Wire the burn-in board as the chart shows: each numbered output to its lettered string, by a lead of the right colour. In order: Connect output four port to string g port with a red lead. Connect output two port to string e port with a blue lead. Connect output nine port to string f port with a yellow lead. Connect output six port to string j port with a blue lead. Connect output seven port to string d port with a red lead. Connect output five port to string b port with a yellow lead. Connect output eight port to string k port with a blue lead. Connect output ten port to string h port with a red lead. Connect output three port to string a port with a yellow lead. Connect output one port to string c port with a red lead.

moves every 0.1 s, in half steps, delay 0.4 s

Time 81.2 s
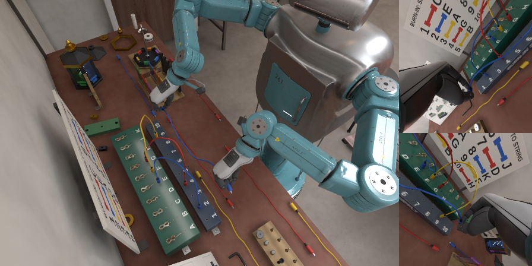C556 R466680396490598517412499452001t515536625i516559625m506544565e491626472 L521680323510598483586500552002t515466624i516443626m506456565e598642303

R445480501467500481500 L448480535531498520500
R446488500468502483500 L447490537531496520500t500493499i501508498
R448496496467502484500e498522510 L445498541531496520500t500492498m500500499e481520512
R451508493466500482500e497526503 L444512542531498520500t501491497i502510497
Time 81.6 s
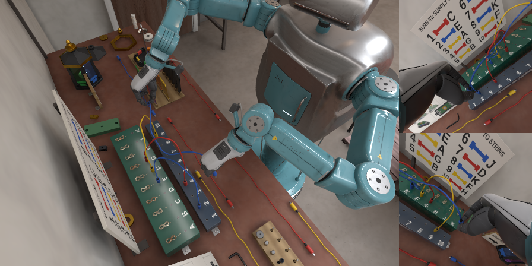C556 R454671395504600493412500452001t515536625i516559625m506544565e491628481 L510671331495600507585500553002t515466624i516443626m507456565e595642305

R455522486466500482500m500500501 L439530543530498522500t501490497i502511496m500499498
R466540477470500487500t500507498i500493498 L441552542529498520500t501489497i502512496
R479558470477502489500t501508497i501492497m500500499 L448574538523498517500t502488496
R492568467481502490500t501507498i501493498 L456586534518500514500i502513495m500500499
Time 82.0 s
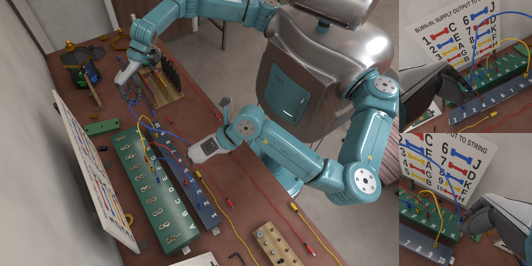C556 R443669394517594469412500452001t515536625i516559625m506544565e490633484 L497669340481594529583500555002t515466624i516443626m507456565e590646307

R501574465485500492500t501505498i501495498 L461592532514500509500
R505576466486500494500i500496499 L467594526511500509500
R506576468490500495500m500500501 L470594524509500508500e493552528
R507568475493500498500 L479582519507498505500e494540524
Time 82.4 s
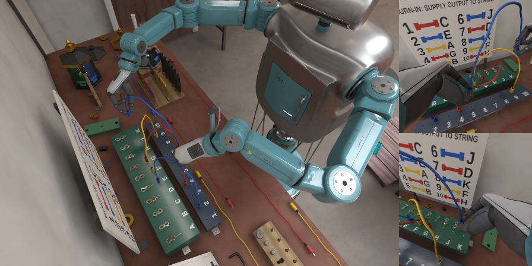C556 R438678388526583451412500452001t515536624i516559625m506544565e489642482 L485681349469583546583500556002t515466624i516444626m507455563e586657311

R505558485i501495498 L487562512
R503540492 L495538507t501489497i502510496
L500516503t501493498i501507498
R500502500 L500504500t501494499i501506499m500500501
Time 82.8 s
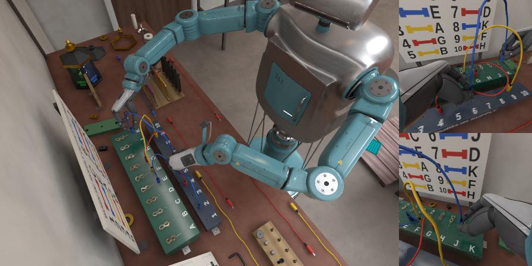C556 R439694380530578445412500452001t515536624i516560625m506544565e490652477 L478700355465577553583500556002t515466624i516444625m507455563e584669318

Lm500500502
Li501507498m500501502
Lt501493498m500501502
hold
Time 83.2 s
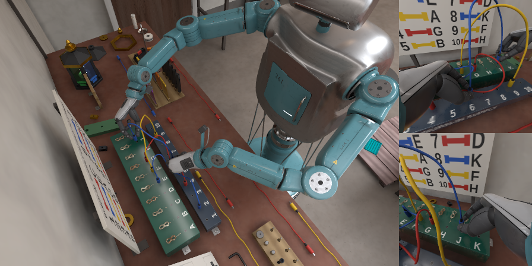C556 R439700379530577444412500452001t515536624i516560625m506544565e491657475 L476707356464577553583500556002t515466624i516443626m507455563e583673320

R500500500499500499500i501494499 L499500499499500501500t501492498i501508497
L499500496t501492498
Ri501493498 L499502496497500503500m500499499
L499502496
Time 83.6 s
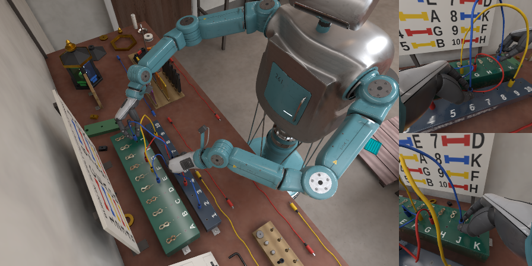C556 R439700379530577444412499452001t515536624i516560625m506544565e491657475 L476707356464577553582500557002t515467625i516444626m507456565e583674321

R500504500 L499502499496500501500
R501510501 L499502499496500501500
R501514501 L500504500
R500512500 L500510500
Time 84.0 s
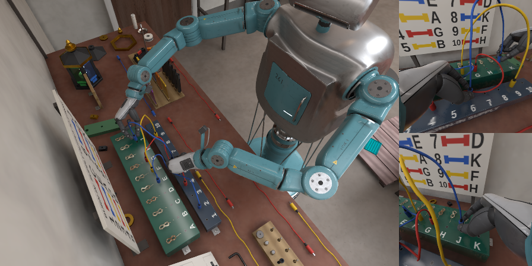C556 R439700379531577443412500452001t515536624i516559625m506544565e491658475 L476707356463577552583502556002t515467625i516444626m507456565e584674320

R500510500 L500510500
R500510500 L500508500
R500510500 L500508500
R501510499t500507498m500500499 L499510499t501491497i502509497
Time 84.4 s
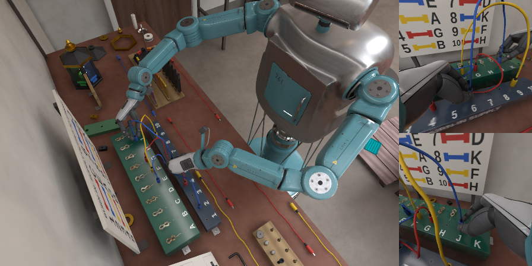C556 R439702379531577443412500452001t515536624i516559625m506544565e491658475 L476708355462578550583504556002t515467625i516444626m507455565e584674321

R500512500t500509498i500493498 L500512500t501489497i502510497m500500499
R500512500t500510497i501491497m500501498 L500512500t500488497i502512496
R500512500t500511497i501490497 Lt500486496i502513495
Rt500512496i502488496 Lt500485496i502515495m500500499
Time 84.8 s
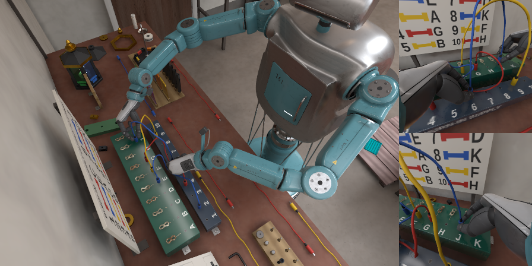C556 R439704379530576443412499452001t515535624i516559625m506544565e491659474 L476709355462578550582504556002t515467625i516444626m507455565e584675321

Rt500514495i502487495 L500510500t500484495i502516494
L500510500499500499500
hold
hold
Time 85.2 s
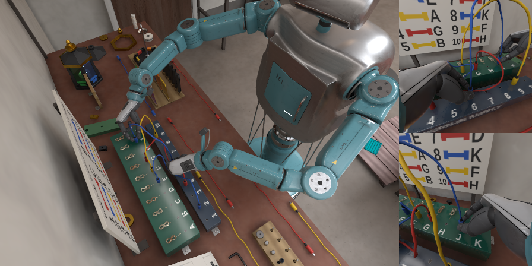C556 R439704379530576443412499452001t516536624i516559625m506545563e491660474 L476710355462578550582504556002t516466625i517444626m507455564e584675321

R501516504t501519492i504481492e499496501 L500514500t501477492i504523490
R501520504t501522491i504478490e500500503 L501520499t502474490i505525488
R500524506t501522491i503477490 L501526499i505526488
R500526503 L501528499
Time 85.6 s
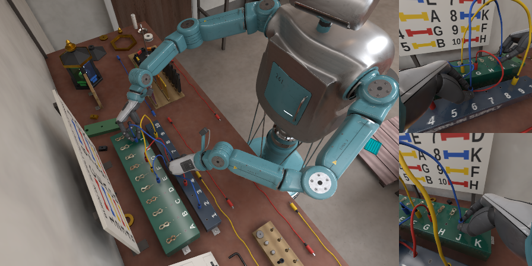C556 R439704379530576443412499452000t516537624i516559625m506545563e491660474 L476710355462578550583504556001t516466625i516444626m507455563e584675321

R500528503t501522491 L501532499
R500530500 L500534500
R500528500504500499500
hold
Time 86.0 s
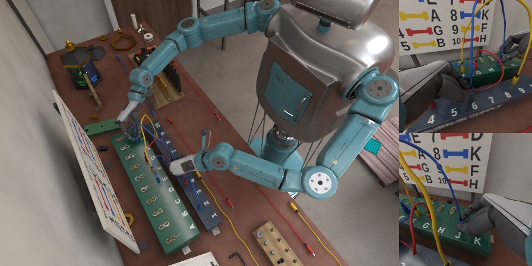C556 R440705380530576442412499452000t516537624i520558625m506545563e491660475 L476711355461577550583505556000t517465625i516445626m507455563e584676321

R500522500
hold
Rt501517494i499481492
R500514500t500506498i499494498 L500516500t499482493i503518492m500500502
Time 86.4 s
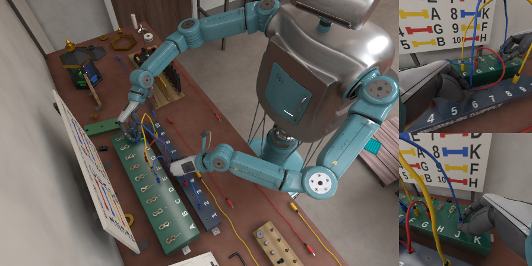C556 R439706380530576442412499453000t516538624i520558625m506545563e491661474 L476712355461577550582505556000t518465625i516445626m507455563e585677322

R500506500t500499500i501500500 L500508500t498495498i501503498m500500504
R501502501t500499500i501501500 L500502500t497505499i499492499m500503508
R500496503t500498500i501501500 L502498496t497506500i499491500m500501509
R495488510t500498500i501502500 L506490489t498506500i499491500
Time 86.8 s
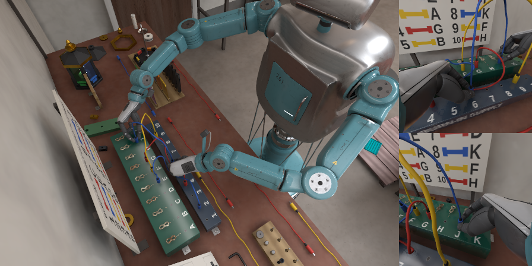C556 R439706380530576442412499453000t516537624i519558625m506545563e491661474 L476712355461577550583505556000t518465625i516445626m507455563e585677322

R489478521499500501500t500497500i501502500 L512484484t499503500i499495500
R485460535497500508500t500497500m500500501 L522476483t500501500i500499500
R480444547495500515500t500496500i497501500m500499505 L532470488494500500500e523482472
R483438553492500524500i496501500m500498507 L538470504487500501500
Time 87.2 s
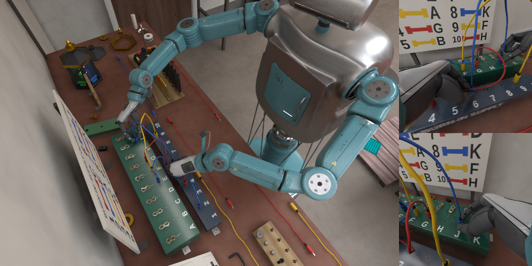C556 R439706380530577444412500452003t516535624i520561626m506545563e491660475 L477712354462578550582504556007t515469624i515438625m507457572e585676321

R487440554490500531500t500497501i497501500m500498508 L540476518483500502500m499500501
R491440553490500533500i497501500m500500506 L543476524482500500500
R496440552491502535500m500500504e515476567 L545472524480498499500
R500438548497504535500e518468565 L548466521476498497500
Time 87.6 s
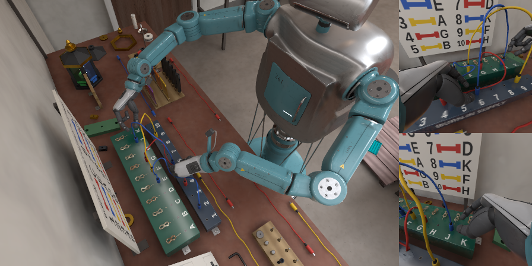C556 R435696388524577441412491453007t516532624i519563626m506545566e491657482 L482706352462579547582506556011t515471624i515435625m507456574e589674317

R507438544501506534500 L553462517474496491500
R520446538508508530500 L553462509471496486500
R532454533517512528500 L549464501468496483500
R547468528524514521500 L546474494469496480500
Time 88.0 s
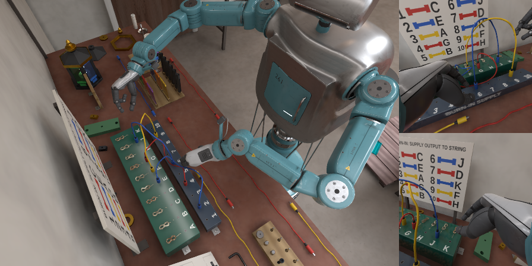C556 R433683399503577436417466455010t516529625i516564626m506543574e493653498 L492701356461585535582514556011t515471624i515435625m506456574e592673314

R557482525529516514500 L540482488472496477500e477458499
R561492521531516510500 L534490484473496476500
R563500516534514508500 L528494483474496477500
R566508514534514505500 L524496482476496479500
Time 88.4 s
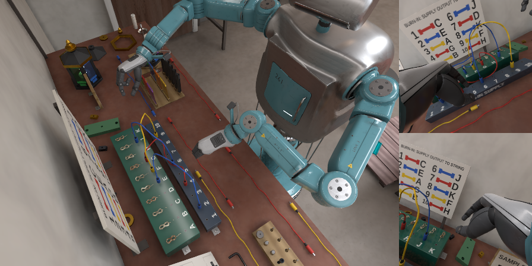C556 R437672408482580443423452457009t516529625i516564626m506543574e498649509 L503693357469594514582519555011t515471624i515435625m506456575e590667312

R566514511535512503500 L524500479477496477500
R560518508537512502500 L523504477477498477500
R555524505538510501500e477488456 L520506477476498479500
R549530501538510501500 L521512476476498479500
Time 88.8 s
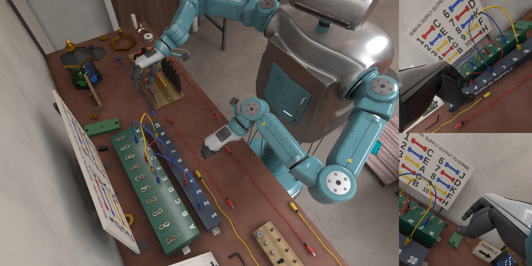C556 R450671413470589465422456456009t516529625i516564626m506543574e499647513 L511691352484599495583516554011t515471624i515435625m506456575e586660312

R543536500538508504500 L520514474477498477500e488482505
R536540498538508504500 L519518473479498479500e490474504
R529546496537508502500 L517520471477500480500e490468504
R520552493538506501500 L516526470477500480500e488470508
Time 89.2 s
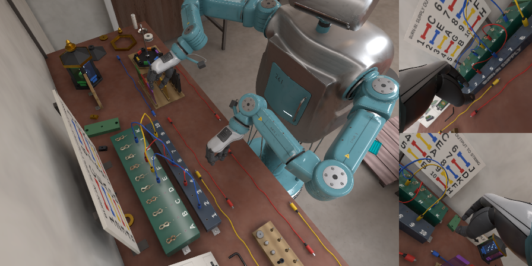C556 R462675416465593491419465453009t516529625i516564626m506543574e496646507 L516692347500597477584512553011t515471624i515435625m506456575e583656314

R515558490538504501500 L515530468477500480500e488472508
R509562486538504504500 L515532468477500480500e488476508
R504568486537504505500 L515536468477500480500e485478510
R501570486535502503500 L513538467478500482500e484482515
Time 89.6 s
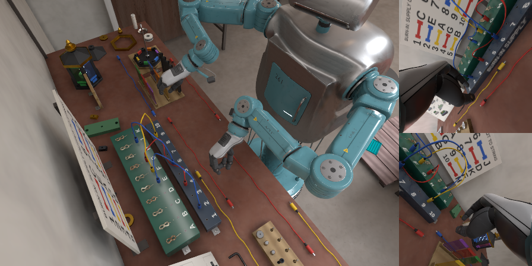C556 R469684417463591518417476450009t516529625i516564626m506543574e491646494 L521696340515591461585508552011t515471624i515435625m506456575e581651314

R499574484535500503500 L513542467478500482500e482488516
R498576483535500506500 L509548468478500482500e482506516
R497578484532500506500 L504554472478502485500e480524520
R492566488522500507500 L498552480482502489500e482530522
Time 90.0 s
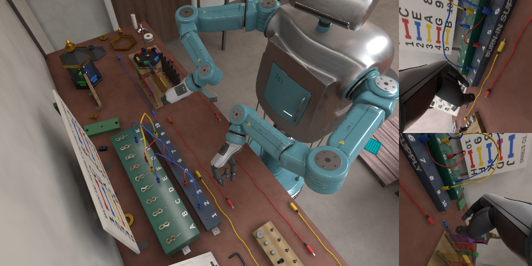C556 R471697415462581544416489447009t516529625i516564626m506543574e490650478 L525703333528580447586504551011t515471624i515435625m506456575e578645316

R492550494511500506500 L495544491488500495500e485528522
R496528498 L493526498
R499510499500498503500 L497510500
hold
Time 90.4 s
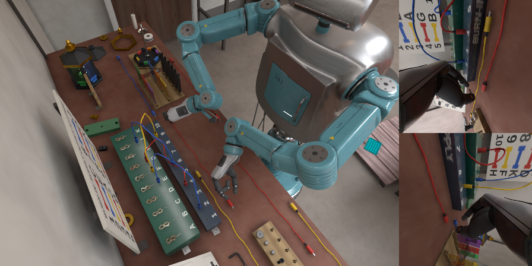C556 R470712412459566562416498446009t516529625i516564626m506543574e491657464 L526712326537566435586502550011t515471624i515435625m506456575e574646320

hold
R500504500497500500500 L503506500
R501510499496500498500 L506512500501498501500
R503516500 L506518500
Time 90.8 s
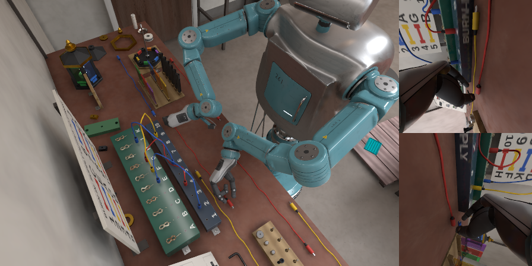C556 R469717412456563564416497446009t516529625i516564626m506543574e493660460 L526717325538563432586502551011t515471624i515435625m506456575e572650323

R500520500 L503520500
R500520500 L500520500
R500518500 L500518500
R500512500 L500514500
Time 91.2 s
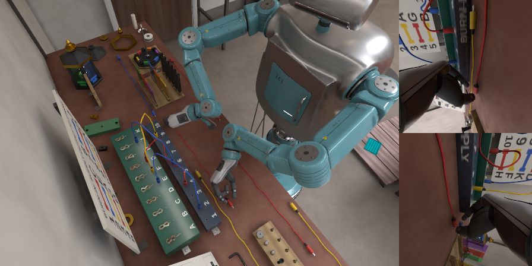C556 R469719412457565563416497445009t516529625i516564626m506543574e493661460 L526719325538564433586503551011t515471624i515435625m506456575e572651323

R500508500 L500508500
R500504500 L500504500
hold
Lt501499500
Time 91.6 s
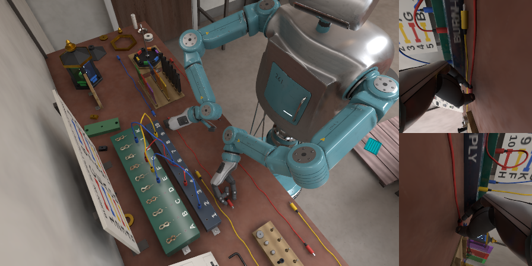C556 R469723412457565563416497446009t516529625i516564626m506543574e494663460 L527723325538564433586503551011t515471624i515435625m506456575e572654324

hold
Rt501504500i500497500 Lt502498500i500503500
Rt500506500i500495500 Lt501496500i500505500
Rt500507500i500494500 Li500505500
Rt501506500i501494500 L499502499t501496500i500506500
Ri501494500 Lt501496500i501506500
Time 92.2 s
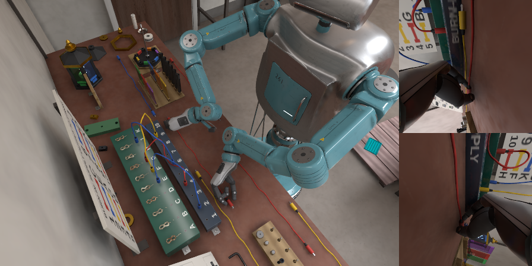C556 R469723412457565563416497446009t515529625i516564626m506543574e494664460 L527723325538564433586503551010t514471624i515435625m506456575e572655324

Rt502505498i501496498 Lt501496500i501507499
R500502500t501509497i501492497m500500497 Lt501496500i501508499
Ri501493497 Lt501498499i501506498
Rt501505499i500496499m500500497 Lt501494498i501509497m500500498
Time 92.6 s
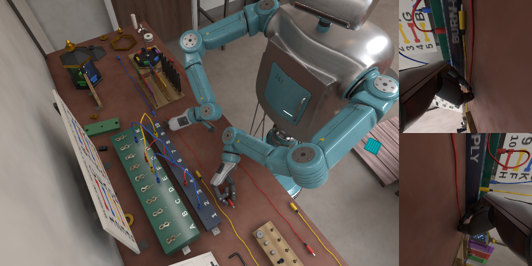C556 R469723412457565563416497446002t514535625i516559626m506543574e494664460 L526723325538564433586503551005t514468624i515440626m506456575e572655324

Rm500500497 Lt502491497i502511496m501500497
Rm500500497
L501502501500500500500t502490497m500500497
Lm500500497
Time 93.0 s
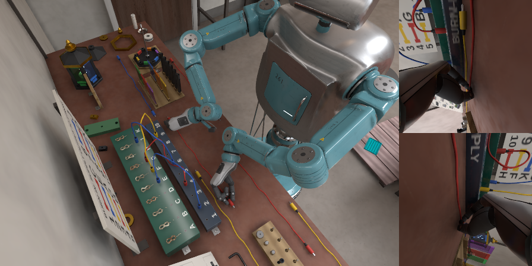C556 R469723412457565563416497446001t514535625i516558626m507543571e494664460 L526723325538564433586503551002t514467624i516442626m506456575e572655324

Lm500500497
Rt502506498i501494498m500500499
R500498500t502505498 L500500500501500501500t501490497i502512496m500500497
R500480497495500497500t502506498 L499482501505500503500t501489497i502513496m500500497
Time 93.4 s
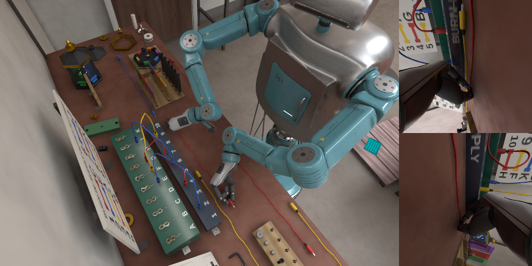C556 R469723412457565563416497446001t514535625i516559626m507544569e494664460 L526723325538564433586503551001t515466624i516443626m506456571e572655324

R500458497491500492500m500500499 L497458503510500505500m500500497
R499436493485500489500 L493430501516500509500t501492498i501509497m500500497e519448470
R499426490482500486500m500501499e486456529 L487414498520500514500t501492498i501507497m500500497
R496422487477500483500t500508498i501493498m500501498e487454533 L481402493526500520500t501493498i501506498m500499499
R494422487474502483500t500509497i501492497m500500497 L478398490528500523500t501492498i501507498
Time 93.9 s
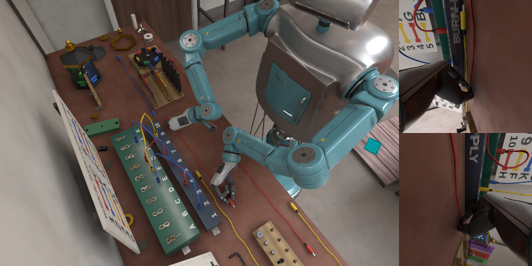C556 R470722411457566562416497446001t515535625i516558626m507544568e494663461 L526722325537565434586503551001t515466624i516443626m507456567e572654323

R492426485473502481500t500508498i501493498m500500497 L478398487527500524500t501491497i501509497
R491428484473502481500t501506498i501494498 L474400486525502526500t502490497i502510496m500500499
R490432485473502481500i501495498m499500500 L474402486527502527500t501494498i501507498
R490434485473502481500m500500501 L474404486527502527500i501505498m500501500e548464476
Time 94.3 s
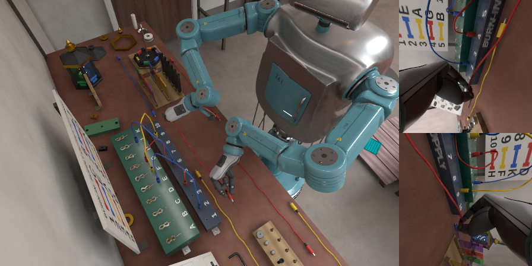C556 R469708409464577552416498446001t515535625i516558626m507544567e491655467 L523705325529578444586505551002t514467624i516444626m507456564e578642316

R491436487473502481500m500500502 L471408483527502527500m500500501
R491440487471502483500 L468414483527504527500i501506498m500500502
R491446484471502483500 L464422481527504527500
R490448482470502481500 L460426479524504527500
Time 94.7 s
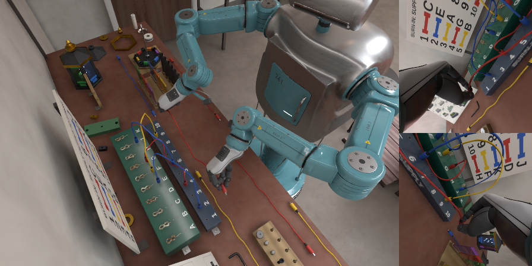C556 R468693405477591536415499447001t515535624i516558625m507544564e489649474 L517684323512591461585511552002t515466624i516444626m507455564e589634308

R491452481467502481500e500490518 L454434479524506527500
R491460481467502481500e500494518 L450442477524506527500
R493468480467502481500e502502517 L446454473524506527500i501507498e503504497
R493474477467502481500 L443464473521506527500t501492498i501508498
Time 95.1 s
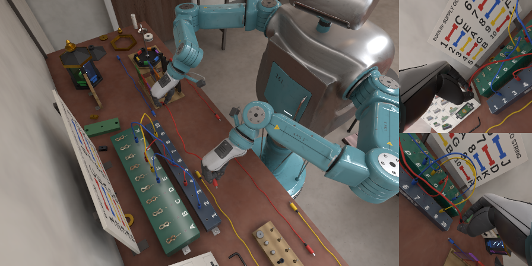C556 R467680401490598516414500449001t515535624i516559625m507544566e489645479 L510666320493598480583517553002t515466624i516443626m507455565e597629305

R494482478467502481500 L439478474520506525500t501491498i501509497m500500499
R496490477467502481500 L434492474520506525500t501490497i502510496m500500498
R494500473466504482500 L431508473521508524500t501489497i502512496
R496510469467504484500 L432526478521508524500t501487496i502512496
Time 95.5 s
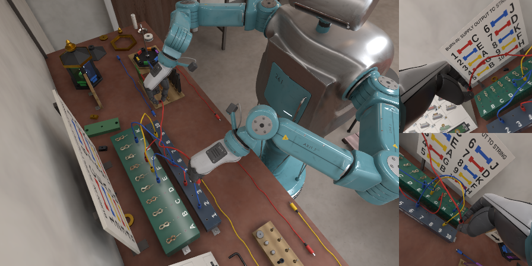C556 R466671396504600492414500450001t515535624i516559625m507544566e489645482 L499653316473596498581524553002t515466624i516443626m507455565e599630304

R499524469471502486500 L438554488521508521500m500500499
R502536469475500487500 L446582497520508517500e478554511
R503544470484500491500t500505499 L459598505519506512500
R503550470489500494500 L472602511517504507500
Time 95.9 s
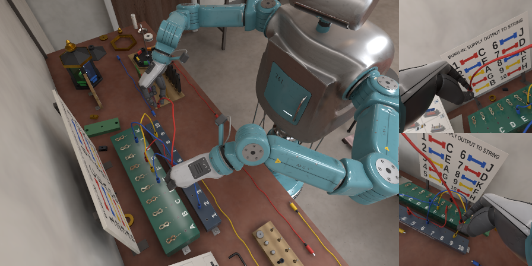C556 R465668390518593468413500451001t515535624i516559625m507544566e490649485 L484650311457589514579530553002t515466624i516444625m507455564e594634306

R504556472492500497500 L483604520516504499500t502490497i502510497
R506562471492500497500e506530489 L488600529519502494500t501493498i501507498
R506568468490500495500 L495588539522502486500t501494498i501505498m500500501
R505574466490502495500 L503576546522502480500m500500502
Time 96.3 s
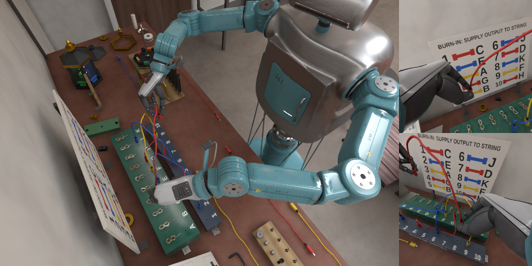C556 R466675382526584453412500452001t515535624i516559625m507544566e491657485 L472665310448580530579531553002t515466624i516444626m507455563e589646308

R508576466490502495500 L509566546523500477500
R506576471492500497500 L512558543520500477500t501494499
R505566479 L508548527514500485500e490508509
R505552488 L502538511
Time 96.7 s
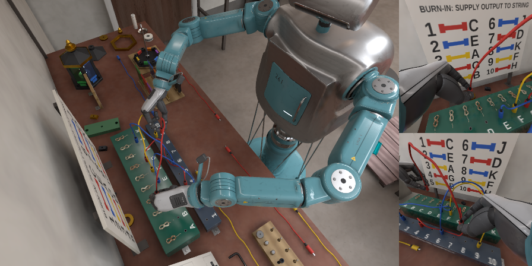C556 R467688376529580448412500452001t515535625i516559625m507544566e493664483 L470685316452577542581520555002t515466624i516443626m507455563e585656312

R503528495 L500518500
L500506500
hold
L500500500
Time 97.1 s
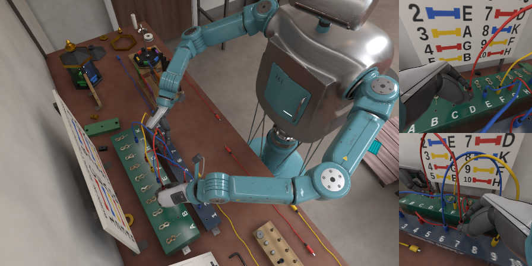C556 R468703369531576443412500452001t515535625i516559625m507544566e496672479 L472698325463576553582500557002t515466624i516443626m507455565e583660315

hold
hold
R499506501503500497500 L500504497
R499512501505500493500t501507498i501494498 L499508496t501493498i501507498
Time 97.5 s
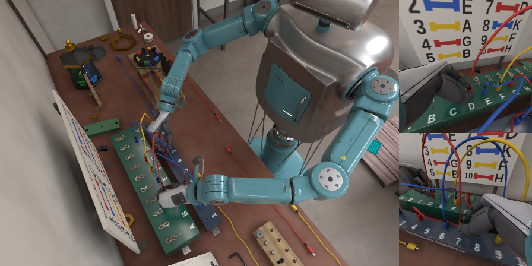C556 R469707369530576443412500452001t515535625i516559625m507544566e496674478 L472701325463576553582500557002t515466624i516443626m507455565e583660315

R500512500 L499510496
R499512501501500499500i501493498m500500499 L499510499
R500510500 L500510500
R500510500 L501508501
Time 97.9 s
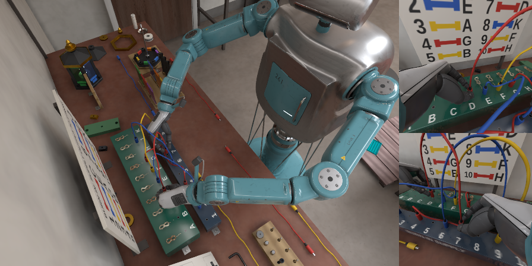C556 R469708369532577444412502452001t515535625i516559625m507544566e496674478 L472701325463576553582500557002t515466624i516443626m507455565e583661315

R500510500 L500510500
R500512500t501509498i501492498m500500499 L500512500t500492497i501509497m500500499
R500512500t501510497i501491497 L500512500t500490497i501510497
R500512500t501511497i502489497m500501498 L500512500t500489496i501512496m500500498
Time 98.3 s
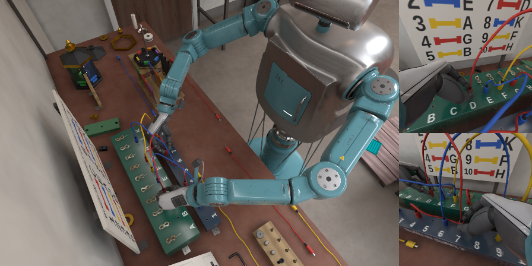C556 R468710369533577445412503452001t515535624i516558625m507544565e496675477 L472703325463576553582500557002t515466624i516443626m507455565e582662316

Rt501513496i502488496 Lt500488496i502513496
Rt500514495i502487495 Lt500486495i502514495
Rt500515495i502486495
Li502515494
